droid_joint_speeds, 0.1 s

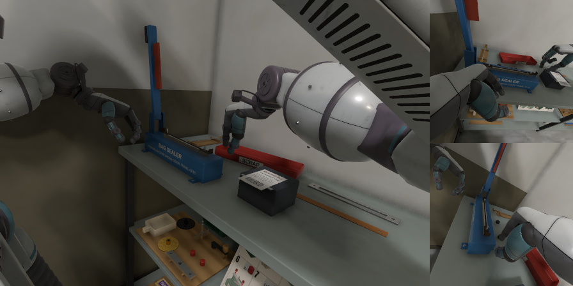R joints 48 46 -61 124 58 -48 1, 490 16 127, 2 23 -97, 42 88 22, 8, tips 21 38 154, 23 78 155, 9 55 93. L joints -32 15 30 140 66 -66 18, 293 273 107, 6 -71 -70, -98 -19 11, 30, tips 21 -33 153, 30 -83 155, 6 -83 155. Torso joints 554. Base. Camera -27 -439 334, 68 68 -29, 72 -68 10

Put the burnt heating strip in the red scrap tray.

[0.08, -0.19, -0.12, -0.04, 0.19, -0.01, -0.35, 1.00, 0.000, 0.000, 0.000, 0.000, 0.000, 0.000, 0.000, 0.000, 0.000, 0.00, 0.00, 0.00, 0.00, 0.00, 0.00, 0.00, 0.74, 0.000, 0.000, 0.000, 0.000, 0.000, 0.000, 0.000, 0.000, 0.000, 0.000, 0.000, 0.000, 0.00]
